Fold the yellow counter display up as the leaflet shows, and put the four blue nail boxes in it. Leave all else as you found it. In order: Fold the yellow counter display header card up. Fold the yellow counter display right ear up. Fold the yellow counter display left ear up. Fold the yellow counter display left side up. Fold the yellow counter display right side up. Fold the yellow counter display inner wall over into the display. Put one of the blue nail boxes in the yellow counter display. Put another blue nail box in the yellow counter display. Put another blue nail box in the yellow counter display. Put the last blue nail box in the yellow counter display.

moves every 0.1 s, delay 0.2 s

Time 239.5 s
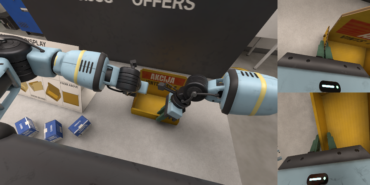C553 R525621305457590495526517595023e612548270 L502613343515584552596500472002e419546313 E512552

R500507500511500496490
R501506500512499496490
R501506501512499496491
R501505501511500497492
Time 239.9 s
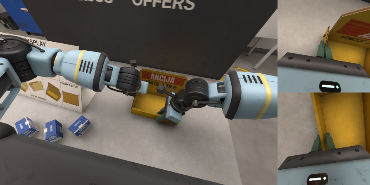C553 R525622305462592511527499596017e612544270 L502613343515584552596500472002e419547313 E512552

R501505501501500500493
R501505500491500502493
R500505500486500503493e496500503
R500504499485500503500
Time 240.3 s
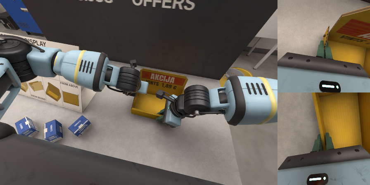C553 R525622305463592514527496596014e612544270 L502613343515584552596500472002e420547313 E512552

R500504498485500503500
R500503497484500504492
R500503497488500503492
R500503498493500501491
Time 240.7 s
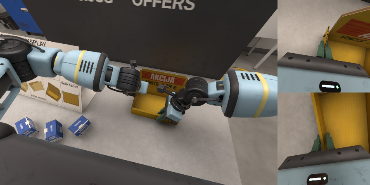C553 R525622305458591498527515595019e611546271 L502613343515584552596500472002e420547313 E512552

R500503498496500500491
R500503500497500500493
R500503500497500500493
R500503500498500500493
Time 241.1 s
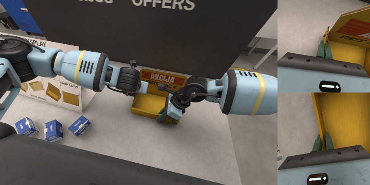C553 R525622305457590494526519595013e611547271 L502613343515584553596500472003e420547313 E512552

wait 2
R499504496492502502500
R498504492487503503500
R499502492490502502500
R500499495497501500515
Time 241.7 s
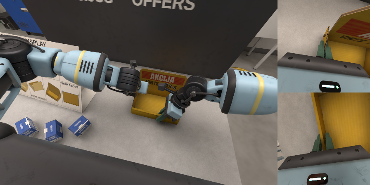C553 R525622304455589490527525593015e611548271 L502613343515584553596500472002e420547313 E512552

R501494497503500499500
R500487499507500498504
R500483502509500497500
R500483502510500497491e503478498
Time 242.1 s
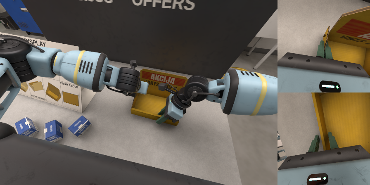C553 R525619303457590494529520594028e612546270 L502613342516584553596500471002e419547313 E512552

R500483501511500496500
R500483501512500496500
R500490500
R500497500502500500500
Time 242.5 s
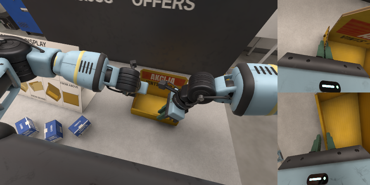C553 R525612304462592510529502596019e613537269 L502613342516584553596500471002e419547313 E512552

hold
hold
hold
R500501501500500500481
R500506501
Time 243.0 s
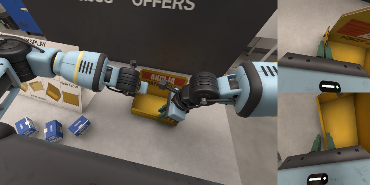C553 R525611304462592511529500596019e613536269 L502613342516584553596500471002e419547313 E512552

R500510500
R500511500
R500509500
R500511500
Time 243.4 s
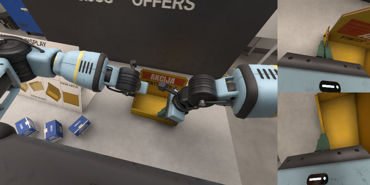C553 R525614304462592512529500596000e613538269 L502613342516584553596500471002e419547313 E512552

R500513500
R500514500
hold
hold
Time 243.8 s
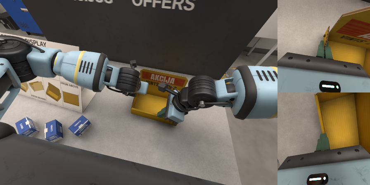C553 R525614304462591513529499596000e613538270 L502613343516584553596500471002e419547313 E512552

hold
R500493498499500499514 L500502500499500500533
R500475496499500499512e502483497 L499498500499500500540
R500466496500501500500e505479494 L498478497500500500533
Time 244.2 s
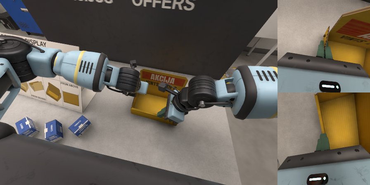C553 R526613303462592512529500596000e613538269 L502613342516584552596500471012e419547313 E512552

R505473493500502500504e507483490 L497460491500500500525e495475499
R510484493500503501500 L498456491500501501500
R515492495501505501505 L497462493500502501503
R518497495501506501500 L495472495500503500500
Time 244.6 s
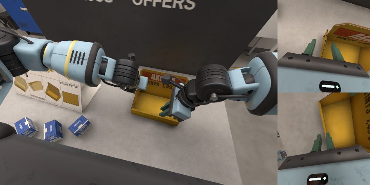C553 R527602301462592513532500595016e617531265 L501599340516584552596500470051e417539312 E512552

R519495495501506501506 L492478495500504500503
R521494493501507501500 L489482493500505500500
R525493493501508501508 L485483491500505500505
R529493492501509501500e520497471 L479484489499506500500e474490488
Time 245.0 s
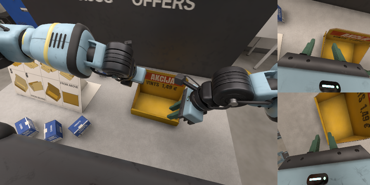C553 R536599298462591519541498591027e624530257 L497589337519584551594500465057e411533310 E512552

R531492491501509501509e522497467 L474485487499507500505e469490484
R533491490501510502500e523501461 L469487483500508500500
R537491490502512502510e523505456 L466490481500508500507
R540490489502513502500 L462492481499509500500
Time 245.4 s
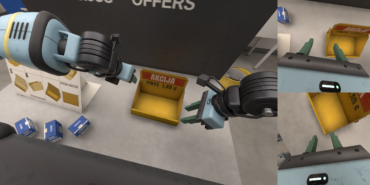C553 R549596294463589525554498584044e634530242 L487582331525584549589500455067e397530303 E512552

R541489488501513502511 L458495481499510500507
R542489488502513501500 L454497485500511500500
R543489488502513501510 L452499489500512500507
R543489488502513502500 L450502491499512500500
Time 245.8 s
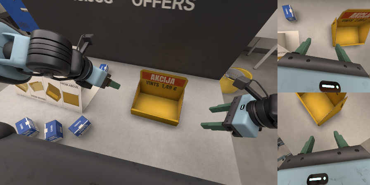C553 R566591289466587535569497572065e642534220 L468580324531584545582500442081e376533286 E512552

R544489489502513502505 L449504490499511500506
R545488488502514502500 L449506487500510500500
R546488486501514502500 L450508483500510500506
R549487485502515502500e490522450 L452510477500510500500e485520433
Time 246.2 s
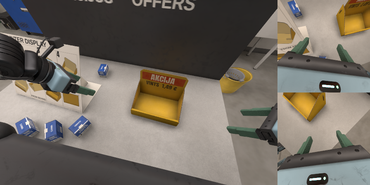C553 R585586284471585544582498557080e644541196 L446581319539584539571500430094e359541259 E512552

R551487485502516502500e488524454 L454511473500510500500e490521435
R548488485502515502500e487521462 L458513469500511500500e497519437
R542489487502513502500e489514471 L461516466500511501500e504515437
R525494493501508501500e493508485 L466521463499510501500e507514441
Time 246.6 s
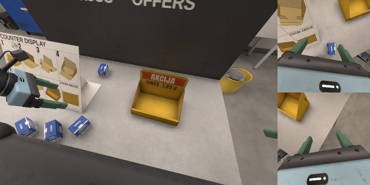C553 R606580277479582553593499537080e639550176 L426586308544583533560500420100e354549230 E512552

R509498498 L471526462499511500500e511510446
L477535469500511500500e512508459
L482540477500511500500
L489528488500507501500
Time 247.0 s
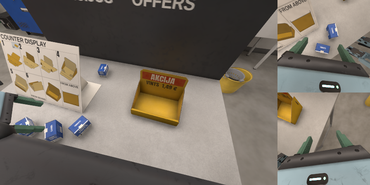C553 R612579275482582555595500531080e637552172 L413597292549584525546500411100e358554207 E512552

L495512495500503501500
L499503499
hold
hold
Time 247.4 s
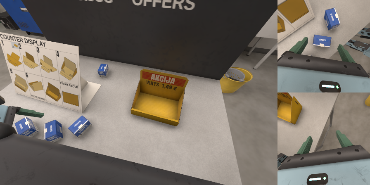C553 R612579275482582555595500531080e637552172 L410605289550584522540500408100e359554204 E512552

hold
hold
R499500500
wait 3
L504514503499496500500
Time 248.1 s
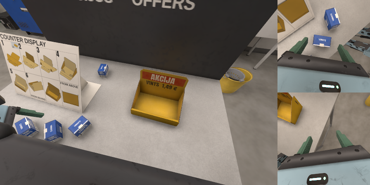C553 R612579275482582555595500531080e637552172 L411605289550584522540500409100e359554204 E512552

L507527506499493500500e498503508
L507528506500495500500
L506523504
L506522502
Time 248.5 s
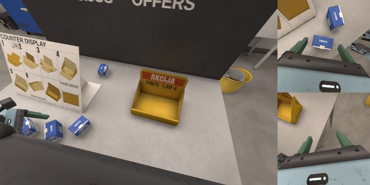C553 R612579276482582555595500531080e637552172 L413614291548584525546500411100e358555207 E512552

L505520503
L503512502
L501504500
hold
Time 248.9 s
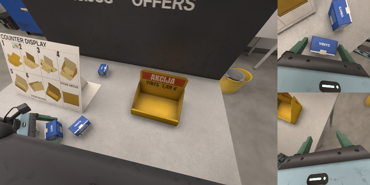C553 R612579275482582555595500531080e637552172 L415622292548584525546500411100e357554211 E512552

L500500500500500500460
L500500500500500500460
L500500500500500500467
hold
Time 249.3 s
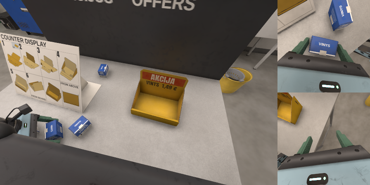C553 R612579276482582555595500531080e637552172 L415622292548584525546500411078e357554212 E512552

hold
hold
L500498500
L500487501e501503494
L500474502500499500500e502502493
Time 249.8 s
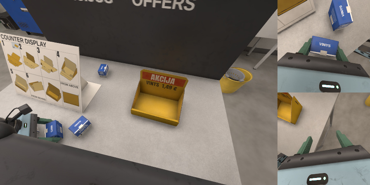C553 R612579276482582555595500531080e637552172 L415622292548584525546500411070e357554211 E512552

L501460506500496500500e501500494
L503452512500493500500e499498503
L508452521500492500500e495498519
L513456528500492500500
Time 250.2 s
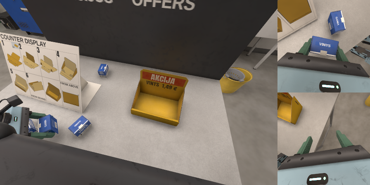C553 R612579275482582555595500531080e637552172 L415606295546584528552500414070e358555210 E512552

L520462532500491500500
L528467532500491500500
L535472531500492500500
L540476528501493500500
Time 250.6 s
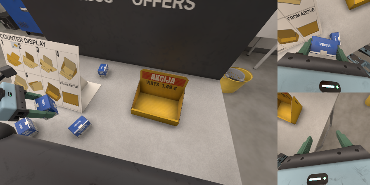C553 R612578275482582555595500531080e637552172 L424588307542584533562500422070e354550228 E512552

L544481524501493500500
L547483520501493499500
L550486514500493499500
Re500500501 L551487509500494500500e526475561
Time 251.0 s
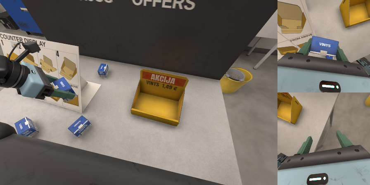C553 R612578275483582555595500531080e637552172 L443580318539584538570500429070e358542255 E512552

L552489504500494500500e532474558
L552490501501493500500e538474555
R500500500 L553494495500493500500e545476553
L552495490500492500500e552475549
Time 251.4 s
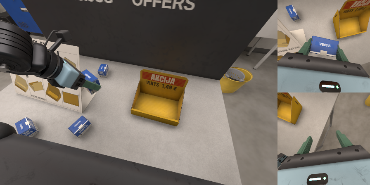C553 R612579275483582555595500531080e637553172 L466575320535584541576500436070e371531281 E512552

L550498485500491500500
L549501483501490500500
L548508491500490500500
L547514502500490499500e564496528
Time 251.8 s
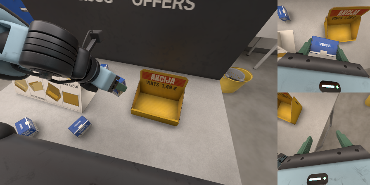C553 R612579276483582555595500531080e637553173 L488575315529584546584500446070e396522301 E512552

L544521513500490499500e559502521
L540527519500491500500
L533533523500491500500
L526537524501491499500
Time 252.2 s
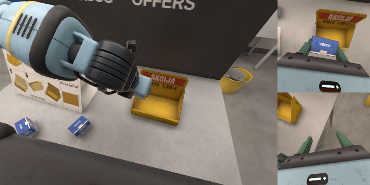C553 R612578275482582555595500531080e637552172 L507583318522584549591500459070e422523311 E512552

L516534520501493499500
L507526515500495500500
L502514508
L500505503e501500500
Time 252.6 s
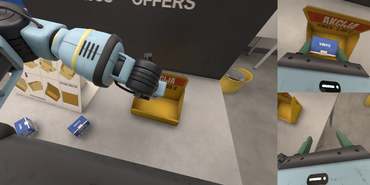C553 R612578275482582555595500531080e637552172 L515597327517584551595500469070e433532314 E512552

hold
hold
L500514512501498500500
L502527522501497500500
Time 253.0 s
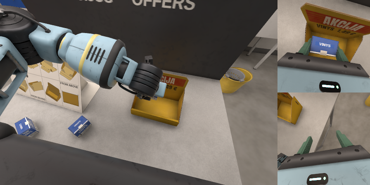C553 R612578275482582555595500531080e637553172 L515598328517584551595500470070e434533314 E512552

L502535519
L501534510e504519501
L500530503e505516500
L500524501e503513500
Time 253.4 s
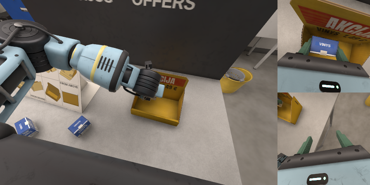C553 R612578275482582555595500531080e637553172 L516612335515584552596500473070e436541314 E512552

L500518500
L500514500500500500514
L501506500500500500506
L500502499
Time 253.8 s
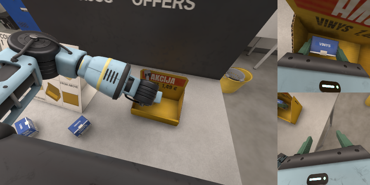C553 R612578275482582555595500531080e637553172 L516620335515584553596500473078e437546314 E512552

hold
hold
hold
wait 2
L500483500
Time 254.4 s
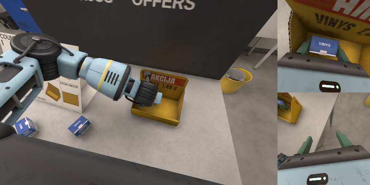C553 R612578275482582555595500531080e637553172 L516621335515584553596500473076e437547314 E512552

L499465498
L497455491e494471499
L495456485e494470498
L494460486
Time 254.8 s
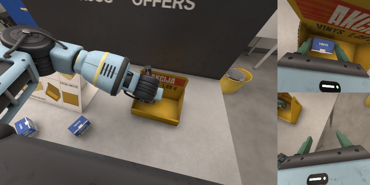C553 R612579276482582555595500531080e637553172 L516609334515584552596500472076e435540314 E512552

L492467489500501500503
L489472493500502500500
L484476495500503501500
L477478493500503500500
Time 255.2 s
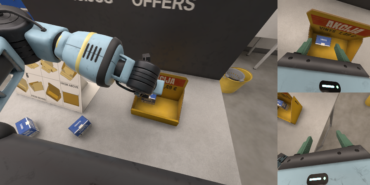C553 R612579276482582555595500531080e637553172 L512594329516583553596500471079e430531313 E512552

L471480491499503500503e466486492
L464481490499503500500e459486487
L459482489500504500503
L455484488500505500500
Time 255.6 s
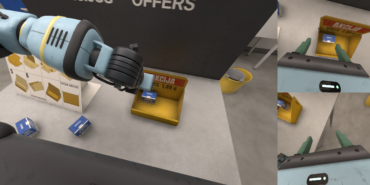C553 R612579276482582555595500531080e637553172 L500585325519584552594500466082e415525310 E512552

L451485490500505501500
L449488496499505501500e440502465
L449490502499505500505e440506458
L448492506500505500500
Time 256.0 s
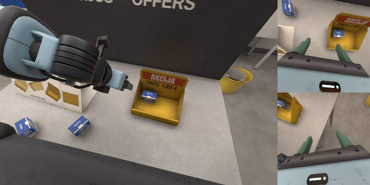C553 R612579275482582555595500531080e637553172 L479578321522584550591500459085e391524298 E512552

L447494507500505500500
L447496505499504500500
L446497501500504500505
L447499495500504500500
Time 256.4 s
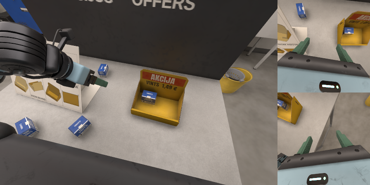C553 R612579276482582555595500531080e637553172 L456575324526584548588500453090e368532276 E512552

L447500490500504501500
L448501485500504501500
L450502481500504500504e488529437
L452504476500504500500e494531437
